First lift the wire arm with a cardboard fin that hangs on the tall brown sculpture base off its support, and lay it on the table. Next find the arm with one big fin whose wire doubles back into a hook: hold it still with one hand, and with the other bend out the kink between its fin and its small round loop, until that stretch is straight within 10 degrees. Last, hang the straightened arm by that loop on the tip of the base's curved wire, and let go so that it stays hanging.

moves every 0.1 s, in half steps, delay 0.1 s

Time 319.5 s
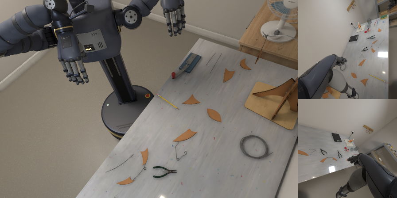C557 R422631372500600500516500401096t515488623i521606624m504606625r487607622l472604602e341605387 L503627417500600500484500599096t515512623i521394624m504394625r487393622l472396602e520616509

hold
Lm500502500
Li498500500m500519499r500511501l500502501
Li496500500m500544485r500542494l502524507
Li495500500m501555462r502563467l506554496
Lm502541456r503551448l507561468
Li498500500m502518469l505539455
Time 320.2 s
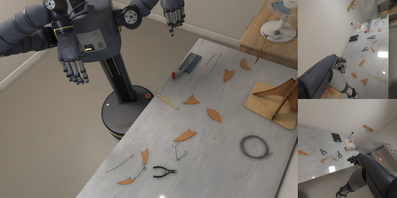C557 R422631372500600500516500401096t515488623i521606624m504606625r487607622l472604602e341605387 L503627417500600500483500599076t515512623i517395624m505447599r488450602l476438606e520616509

Lm501504487l501511465
Lm500501494l500500486
Lm500500496r500499495l501500495
Rm500498500 Lm500500497l501499496
Ri498500500m500481499r500489501l500498501 Lr500500498l501500498
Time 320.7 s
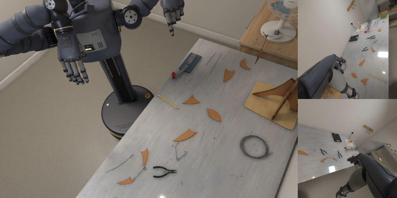C557 R422631372500600500516500401096t515488623i521606624m504606625r487607622l472604602e341605387 L503627417500600500483500599072t515512623i515395624m506457575r490460568l479462562e520616509

Ri496500500m500456485r500458494l502476507 Lr500500499l500499499
Ri495500500m502445462r502437467l506446496
Rm502459456r503449447l507439468
Ri498500500m502482469r502477457l505461455
Rl501489465
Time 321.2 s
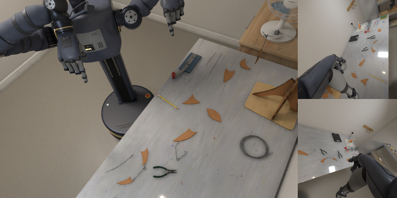C557 R422631372500600500516500401072t515488623i516604624m506545585r490540580l478541586e341605387 L503627417500600500483500599072t515512623i515394624m506456575r490460566l479461560e520616509

Rm500499494r500500496l500500486
Rm500500495r500500498l501500497 Lt500499500i500501500
Rr500500498l501500498 L504502501498498501500t500491502i500509502
Rr500500498 L511506501496492501500t500488501i500512501
Rr500500498 L520510502490484503500t500486499i500515496
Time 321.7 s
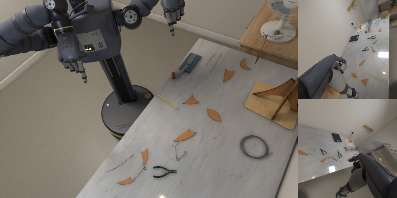C557 R422631372500600500516500401072t515488623i515605624m506543574r490539569l479538562e341605387 L503628417500600499482501598064t515507624i516400625m506456575r490460566l479461560e520616509

Rr500500498l500500499 L531516505484478503500t500489495i500512492
Rl500500499 L542522506482472503500t500489489i500512484
L544524507480470504500t500490485i499504492
Rr500501499l500501499 L546524507480468504500t500495491i500504493
L544522506480468504500t499498498i500502498
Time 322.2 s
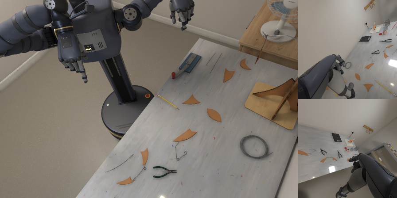C557 R422631372500600500516500401072t515488623i515605624m506543574r490539567l479538561e341605387 L513633417498599483460514590034t516487612i515419612m506457575r490460566l479461560e521626516

L544522506480468502500t500497501i501505497m500500498r500500498l500500498
L544524506480468502500t500499499i500499500m500500499r500500499l500500499
L544524507480468504500t500498499i500501500
L544524507480468504500t500496499i500503500m500500497r500499498l500499498
L544524506480468504500t500496499r500500497l501500497
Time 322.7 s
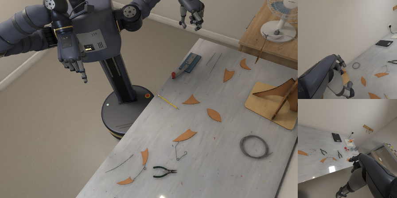C557 R422631372500600500516500401072t515488623i515605624m506543574r490540566l479539560e341605387 L525639418501594465435527571031t515485610i516422610m506457573r490460565l479461559e515632526

L543524504480468504500m500500497l501500497
L544524506480468504500t500503498i499496499m500500503r500500502l500500502
L542526506480468502500r500500502
L542526506478468503500l500500502
L543524504478468504500i500499500r500500502l500500501
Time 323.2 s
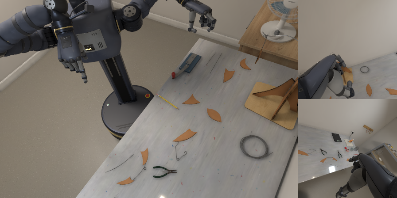C557 R422631372500600500516500401072t515488623i515605624m506543574r490540566l479539560e341605387 L537645418511586450417535542031t515485608i516421609m506457574r490460565l479460559e510634532

L543524504480468504500
L543524504480468504500
L543526504480468504500
L543526504480468504500
L543526504480468504500
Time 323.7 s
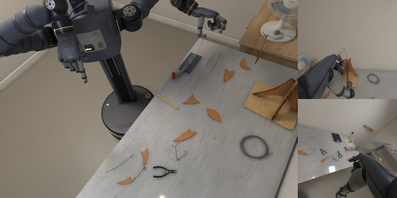C557 R422631372500600500516500401072t515488623i515605624m506543574r490540566l479539560e341605387 L549652419523576439407536509032t515485608i516421609m506456574r490460566l479460559e511637531

L540524502478468504500
L540524502478466504500
L543524504480466504500
L542526502480468504500
L542526502480468504500
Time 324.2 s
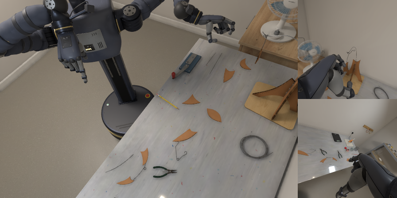C557 R422631372500600500516500401072t515488623i515605624m506543574r490540566l479539560e341605387 L562658419539565435408531475032t515485608i516421609m506456574r490460566l479460559e518641526

L542526502480468504500
L542526502480468504500
L542526502480468504500
L542524502480468504500
L542524502478468504500
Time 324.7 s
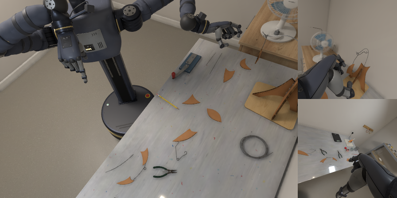C557 R422631372500600500516500401072t515488623i515605624m506543574r490540566l479539560e341605387 L574665420556555437419519445032t515485608i516421609m506456574r490460566l479460559e525644517

L542524500479468506500
L540524500481468506500
L538524501482470503500
L532518501486476502500
L521512502490484503500
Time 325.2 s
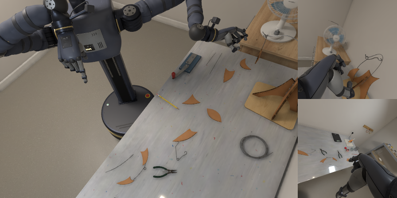C557 R422631372500600500516500401072t515488623i515605624m506543574r490540566l479539560e341605387 L585671420570547446437504422032t515485608i516421609m506456574r490460566l479460559e532648506

L511506501494490502500
L504502501
hold
hold
L506504500
L516512499500498500500
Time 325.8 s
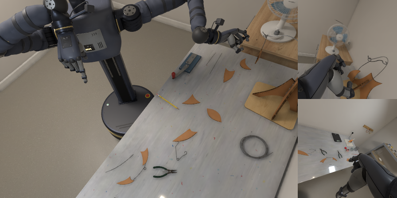C557 R422631372500600500516500401072t515488623i515605624m506543574r490540566l479539560e341605387 L588672420573545449442500418032t515485608i516421609m506456574r490460566l479460559e533649502

L529522499500496500500
L539530498500496500500
L543532497500496500500
L543530495500496500500
L537524491
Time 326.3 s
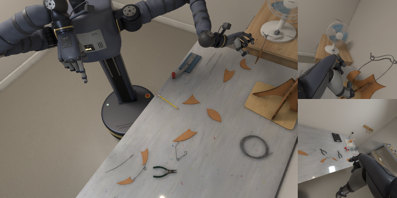C557 R422631372500600500516500401072t515488623i515605624m506543574r490540566l479539560e341605387 L596678420574545451445500417032t515485608i516421609m506456574r490460566l479460559e534649499

L530518489
L525516486
L521514487
L515510489
L511506495
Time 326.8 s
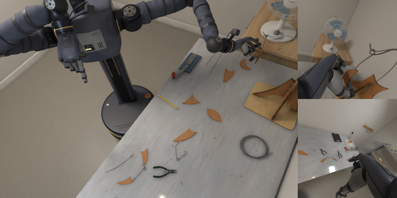C557 R422631372500600500516500401072t515488623i515605624m506543574r490540566l479539560e341605387 L604683417575545452446500416032t515485608i516421609m506456574r490460566l479460559e536651494

hold
hold
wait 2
Lt501497499i501504499
Lt501495498i501505499
hold
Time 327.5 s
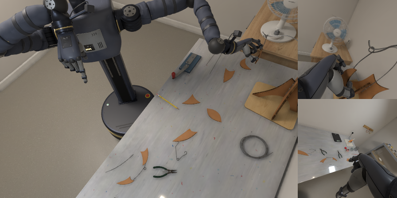C557 R422631372500600500516500401072t515488623i515605624m506543574r490540566l479539560e341605387 L606684416575545452446500416031t516485608i516421609m506456574r490460566l479460559e537651493

Lt500496499i500505499
Lt500496500i500505500
Li500505500
Lt501498500i501505500
Lt501499500i501505500
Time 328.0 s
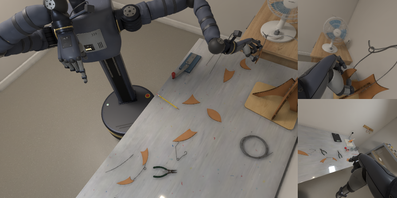C557 R422631372500600500516500401072t515488623i515605624m506543574r490540566l479539560e341605387 L606684416575545452446500416020t516478606i517430608m506456574r490460566l479460559e537651493

Lt501497500i501505500
Lt500497500i500505500
Lt500496500i500505500
Lt500496500i500505500
Lt501496500i501505500
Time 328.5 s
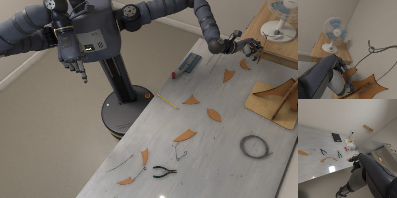C557 R422631372500600500516500401072t515488623i515605624m506543574r490540566l479539560e341605387 L606684416575545452446500416012t517474606i518437608m506456574r490460566l479460559e537651493

Lt501496500i501505500
Lt500496500i500505500
Lt500496500i500505500
Lt500496500i501505500
Lt500496500i501505500
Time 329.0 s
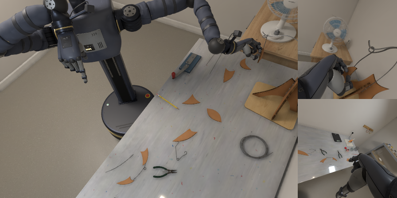C557 R422631372500600500516500401072t515488623i515605624m506543574r490540566l479539560e341605387 L606684416575545452446500416002t518468607i519444608m506456574r490460566l479460559e537651493

Lt500496500
Lt500496500
Lt500496500
Lt500496500
Lt500495499
